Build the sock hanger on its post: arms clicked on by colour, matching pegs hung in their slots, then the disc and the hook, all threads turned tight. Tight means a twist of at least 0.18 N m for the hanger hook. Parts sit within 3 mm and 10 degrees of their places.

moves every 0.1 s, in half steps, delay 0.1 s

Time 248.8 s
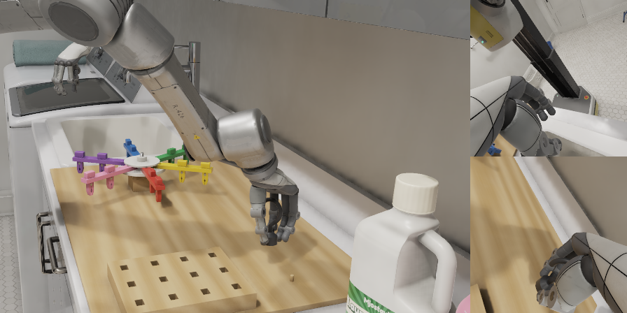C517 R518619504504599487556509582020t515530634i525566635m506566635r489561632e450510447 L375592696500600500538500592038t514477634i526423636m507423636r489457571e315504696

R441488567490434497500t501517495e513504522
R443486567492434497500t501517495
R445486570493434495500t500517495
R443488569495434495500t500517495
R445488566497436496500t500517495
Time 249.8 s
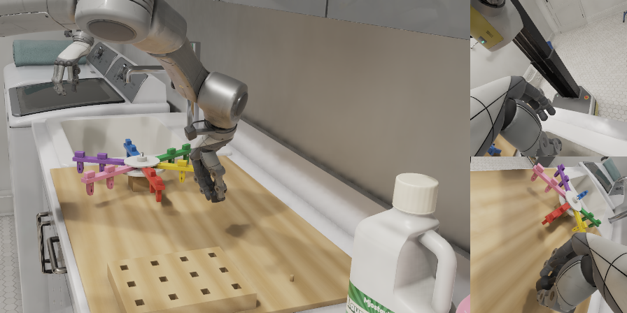C517 R491612540528596496445520581019t515531634i525565635m506567636r489561632e456512459 L375592696500600500538500592038t514477634i526423636m507423636r489457571e314504696

R450488564500436502500t500517495
R452486564500436502500t500517495
R450486562498436504500t500517495
R452486563497436506500t500517495e520514583
R454486563495436505500t500517495
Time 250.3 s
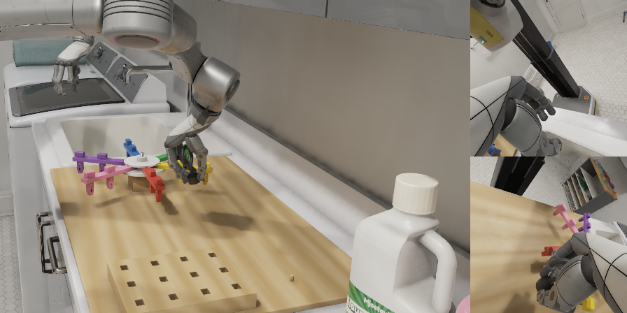C517 R478609558524596511408519536019t515531634i525565635m507567635r489561632e462517473 L375592696500600500538500592038t514477634i526423636m507423636r489457571e314504696

R454486563495436505500t500517495
R452488562493436505500t500517495
R452486564493436505500t500517495e502510611
R454486565491436505500t500517495e495506620
R452486564489436505500t500517495e487506623
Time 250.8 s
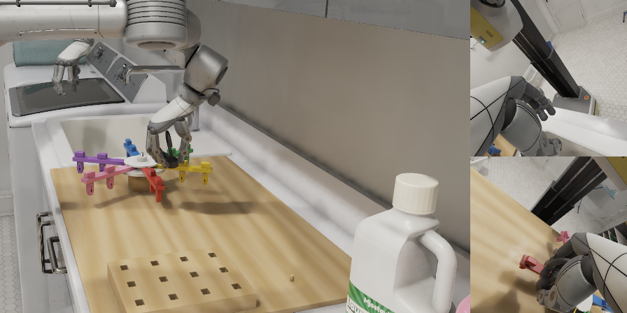C517 R465606575510598517404514477019t515531634i525565635m507567635r489561632e465519499 L375592696500600500538500592038t514477634i526423636m507423636r489457571e314504696

R451486566488436502500t499517495
R452486564488436500500t499517495e470508627
R452486564488436499500t499517495e460498630
R452490562486438498500t499517495e448496625
R457504555486442496500t499517495e446508612
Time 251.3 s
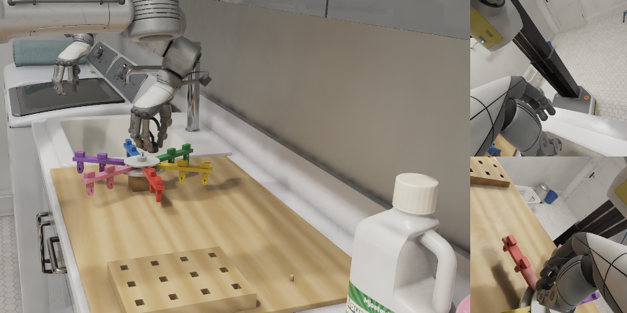C517 R452603593499600509434506425019t515531634i525565635m507567635r489561632e458520531 L375592696500600500538500592038t514477634i526423636m507423636r489457571e314504696

R464516546489450495500t499517495
R479512524495470495500t499517495
R494504503498490498500t499517495
R501498494t499517495
Rt498511497i499494498m500495498
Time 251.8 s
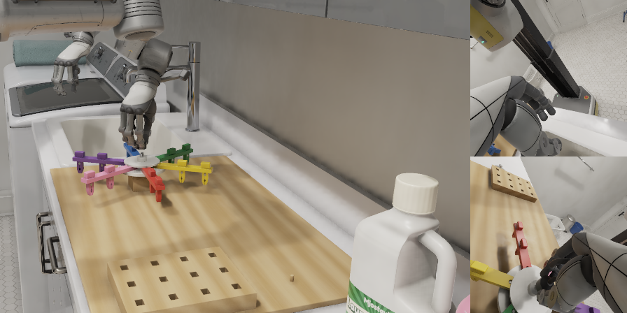C517 R445605603500600500465500406019t515531634i525565635m507567635r489561632e449522549 L375592697500600500538500592038t514477634i526423636m507423636r489457571e314504695

Rt498511497
Rt498511497
Rt498512497
Rt498512497
R499498494t498512497
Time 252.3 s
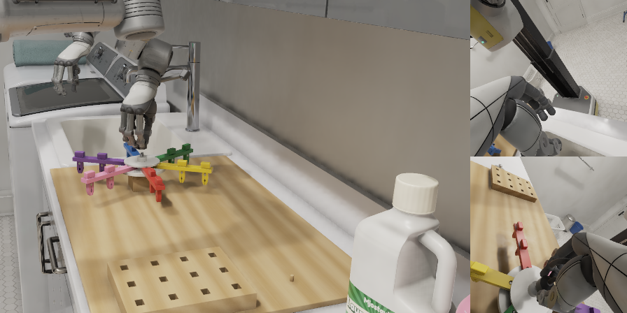C517 R445605603500600500464500407020t515530634i525565635m507567635r489561632e449522549 L375592696500600500538500592038t514477634i526423636m507423636r489457571e314504695

Rt498512497
Rt498512497
Rt498512497
R499502496t498512497
R501508494t498512497
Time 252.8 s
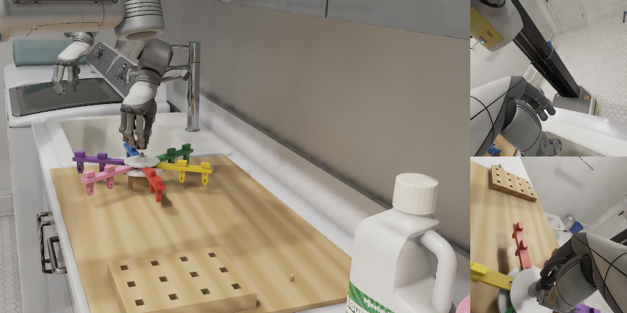C517 R445605603500600500464500407020t515530634i525565635m507567635r489561632e449522548 L375592696500600500538500592038t514477634i526423636m507423636r489457571e314504695

R501508494t498512497
R500506496t498512497
R499506496t498512497
R499508496t498512497
R499508496t498512497
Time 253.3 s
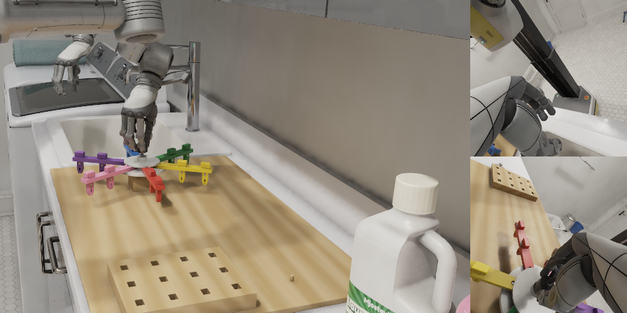C517 R445607602500600500464500407020t515530634i525565635m507567635r489561632e449523548 L375592696500600500538500592038t514477634i526423636m507423636r489457571e314504695

R499508496t498512497
R499506496t498512497
Rt498512497
R499502496t498514496i499493498
Rt499516495i499492497
Rt499518494m499494498
Rt499518495i499492497e495516505
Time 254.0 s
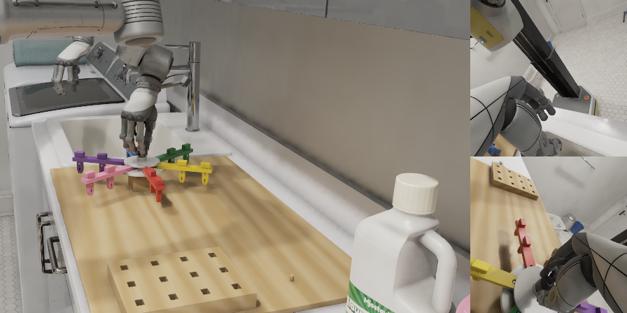C517 R445609602500600500464500407020t515530634i525565635m507567635r489561632e449525548 L375592696500600500538500592038t514477634i526423636m507423636r489457571e314504695

Rt499518495e502540496
Rt499517495e505562489
Rt499517495e508586481
R499502496500522500500t499518495
R499502494500566500500t499517495
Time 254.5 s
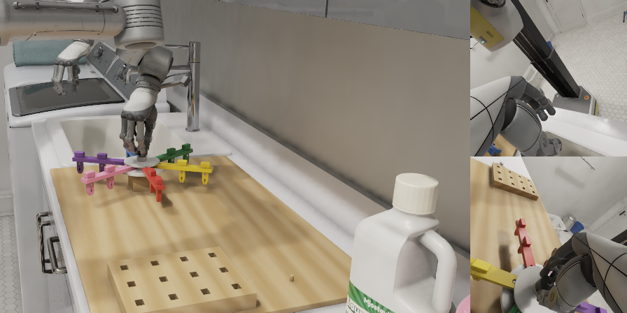C517 R445609603500600500465500406019t515530634i525565635m506567635r489561632e451531546 L375592696500600500538500592038t514477634i526423636m507423636r489457571e314504696

R496502498500596498500t499517495e516514466
R496502498502606500500t498517495
R496502498502606500500t498517495e530506435
R496502498502608502500t498517495
R496502498502608502500t498517495
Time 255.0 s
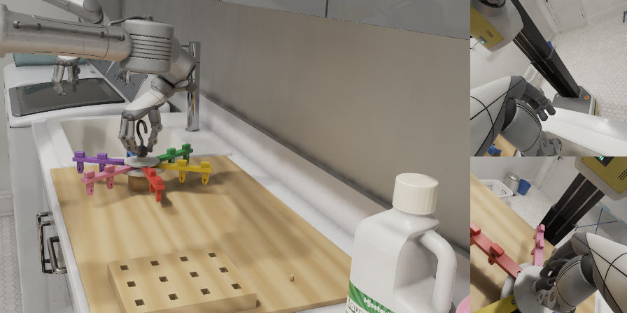C517 R445609603501600500409501459019t515530634i525565635m506567635r489561632e457537533 L375592696500600500538500592038t514477634i526423636m507423636r489457571e314504695

R496502498502610502500t498517495e528500403
R498502498502608500500t498517495
R498502500502608500500t498517495e519470414
R498502500502600500500t498517495
R500502500504586500500t498517495
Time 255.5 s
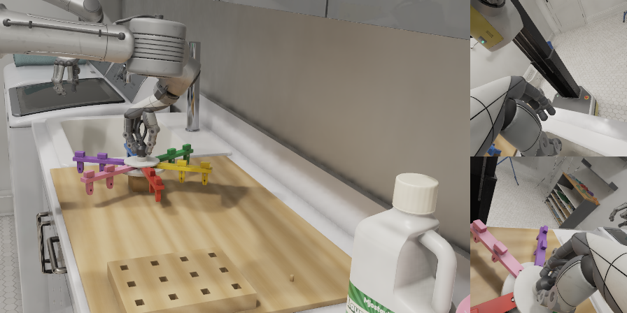C517 R445609603501600499416502554019t515530634i525564635m506566635r489561632e464533509 L375592696500600500538500592038t514477634i526423636m507423636r489457571e314504695

R500502500504576500500t498518495
R500502498502572500500t498517495
R498502498502568502500t498517495
R496502498502566500500t498517495
R498502498502572500500t498518495
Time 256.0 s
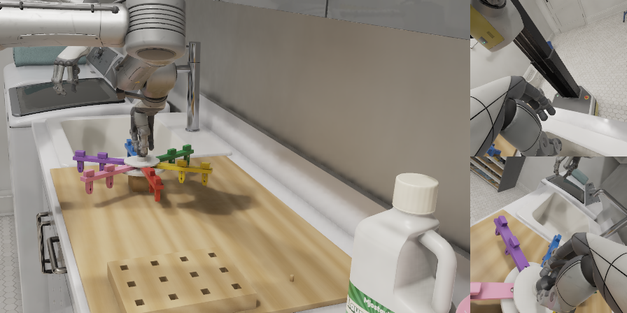C517 R445609603500600499471501596019t515530634i525564635m506566635r489561632e465526499 L375592696500600500538500592038t514477634i526423636m507423636r489457571e314505695

R500502498502588500500t498518495
R500502498502602498500t498518495
R500502500502608498500t498517495
R502502500502610498500t498517495e480570562
R502502498500610498500t498517495
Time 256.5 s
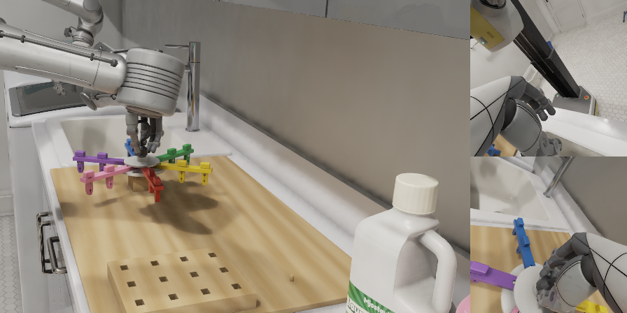C517 R445609604499600500550501587019t515530634i525564635m506567635r489561632e462550497 L375592696500600500538500592038t514477634i526423636m507423636r489457571e314505695

R502502498500608498500t498518495
R500502496498608498500t498518495e471532599
R500502496498608500500t498518495e483478605
R500502496498608500500t498517495e487448605
R500500496498592498500t497517495e487448587
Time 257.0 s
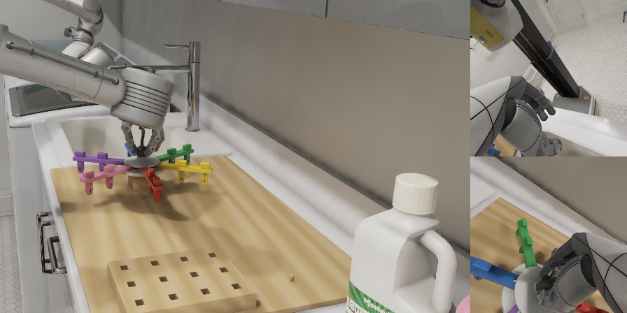C517 R445609604499600501600501506019t515531634i525564635m506567635r489561632e457558520 L375592696500600500538500592038t514477634i526423636m507423636r489457571e315504696

R500500496496552498500t497517495
Rt497517495
Rt497517495
Rt497517495
R499500496500502500500t498511497i499496499m500496499e499492506
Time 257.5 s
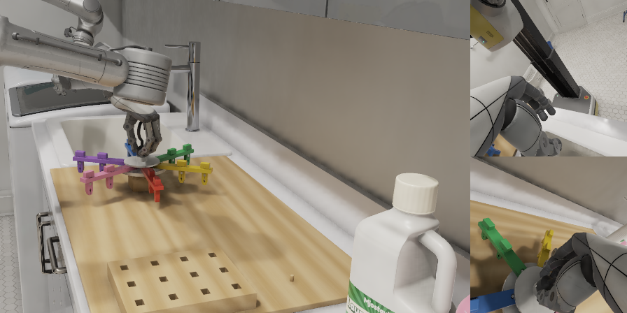C517 R446609603500600500594500465019t515530634i525564635m506567635r489561632e455551531 L375592696500600500538500592038t514477634i526423636m507423636r489457571e315504695

R497500496500506500500t500502500i500499500m500499500e499488510
R497502496500506500500t500499500i500501500m500501500e499486512
Rr500501500e501484508
R497500496t500499500i500501500m500501500r500502500e501482508
R496498498500494500500t500499500r500502500e503476504
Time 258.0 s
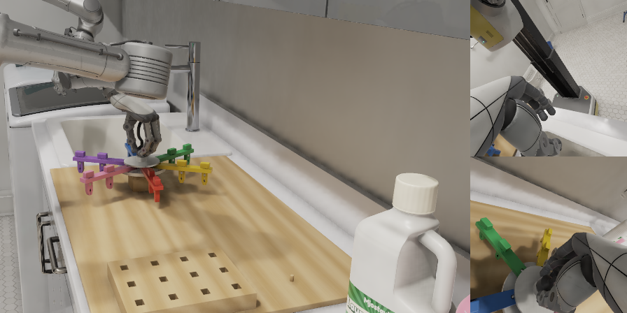C517 R445609603500600500592500462022t515529634i526566635m506568635r489561632e455548532 L375592696500600500538500592038t514477634i526423636m507423636r489457571e315504696

R496498498500474500500t499496500i500504500m500504500r500505500e510450499
R498498498502438500500t499493500i500511500m500510500r500510500e521430476
R499498496502408500500t498491500i500516499m500514499r500511499
R499498494500396500500i499512500m500510500r500515500
R499498494500394500500i499505500m500504500r500511500
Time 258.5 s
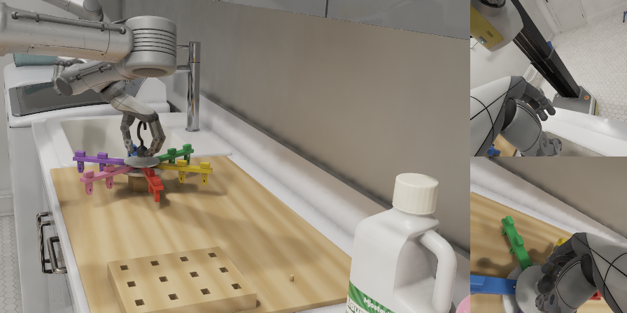C517 R445610604500600500600500501040t514522634i526577635m506578635r489572631e459536527 L375592697500600500538500592038t514477634i526423636m507423636r489457571e314504695

R500496496502394502500t500499500
R500496496502394502500e517472409
R499498496502394500500t500501500
R498496498502396500500e507452442
R500498498502396502500
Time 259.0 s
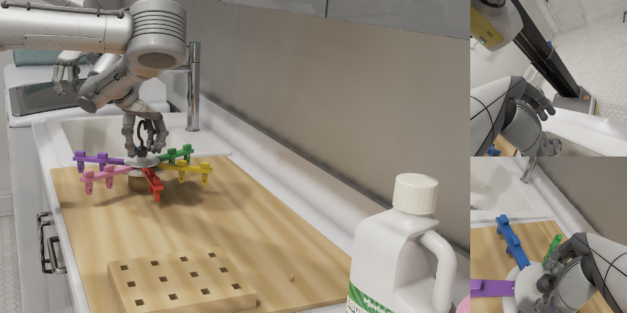C517 R445610603501600499555501583048t513519634i525583635m506583635r489583631e464528505 L375592696500600500538500592038t514477634i526423636m507423636r489457571e314504696

R500498498502394502500e492400517
R498498498502394502500
R502494500504396502500e442348642
R506492503504398500500e425384664
R506488501500396500500e438452637
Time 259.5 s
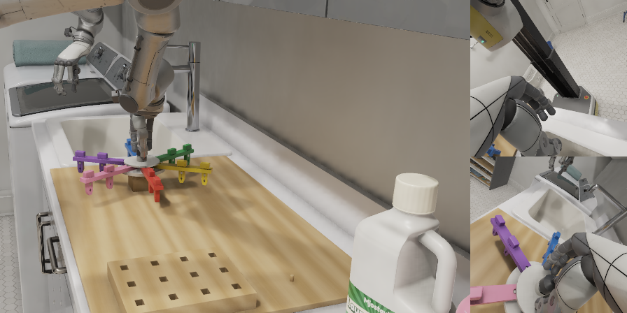C517 R444611603500600500463500593047t514520634i525583635m506583635r489583631e459500517 L375592696500600500538500592038t514477634i526423636m507423636r489457571e315504696

R500492496498394500500e470520593
R501500488496410500500e494548552
R503502488496450500500e501540526
Re498518514
hold
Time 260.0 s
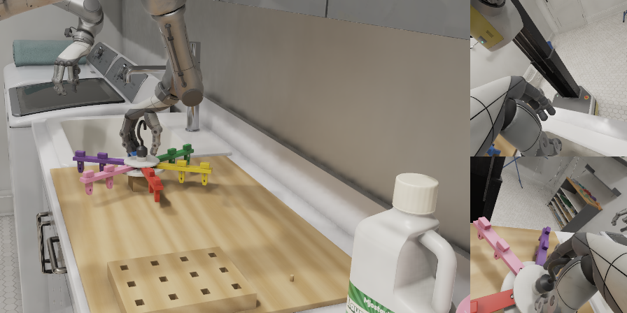C517 R445609603501600500408500539047t514520634i525583635m506583635r489583631e452498536 L376592696500600500538500592038t514477634i526423636m507423636r489457571e315504696

R496498500
hold
hold
R500500496
R500500496
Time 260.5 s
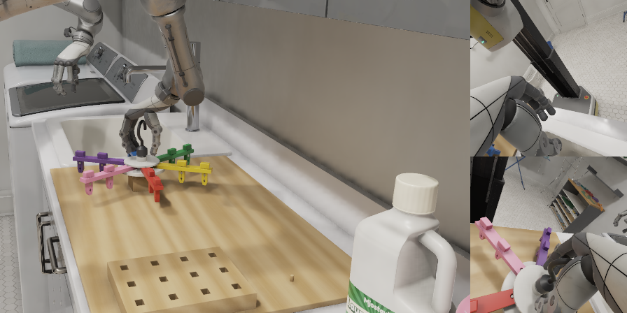C517 R445609603500600500408500539047t514520634i525583635m506583635r489583631e452499537 L375592696500600500538500592038t514477634i526423636m507423636r489457571e314504695

hold
hold
R496494498t500501500m500499500r500499500
R497490496t501504500i500496500m500496500r500495500e505506495
R499492496m500495500e507510491
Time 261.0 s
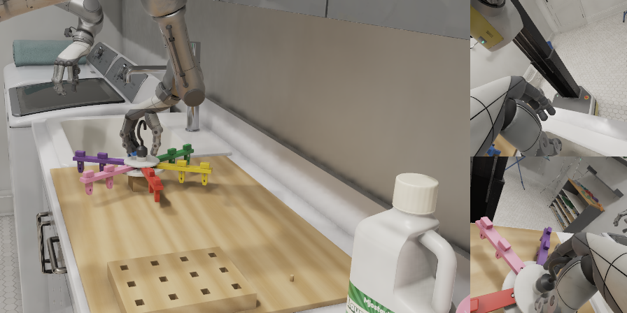C517 R445609603500600500408500539047t514520634i525583635m506582635r489583631e452499537 L375592696500600500538500592038t514477634i526423636m507423636r489457571e314504695

Rt501504500i500496500m500495500r500495500e507514495
Rt501504500i500496500m500495500r500495500
Rm500495500r500495500
Rt500503500i500496500m500495500r500495500
Rt501503500i500497500m500495500r500495500
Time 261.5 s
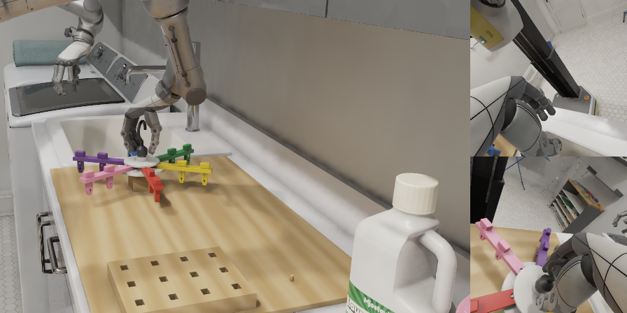C517 R445609603500600500408500539033t515526634i525576635m506574635r489574631e453500535 L375592696500600500538500592038t514477634i526423636m507423636r489457571e314504695

Rt501503500i500496500m500495500r500495500
Rt501504500i500497500m500495500r500495500
Ri500497500m500495500r500495500
R499498496500506500500t500501500i500496500m501500500r500495500
R498498498500542500500t500499500r500495500e517502462
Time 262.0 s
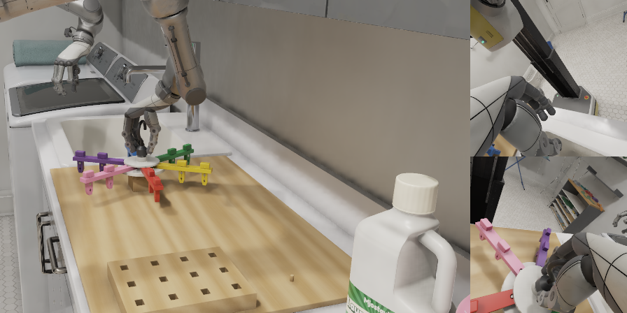C517 R445608603500600500408500539024t515530634i525571635m506568636r489566631e453500535 L375592696500600500538500592038t514477634i526423636m507423636r489457571e314504695

R498500498502582500500i500496500m500500499r500495500
R499498496502602500500t500501500i500501500r500497500
R499496494502606500500t501508498i499498499m500497499r500502500
R499498496502608500500t501514497i499495498m500496499
R498498498502608500500t502518495i499492497m500494498
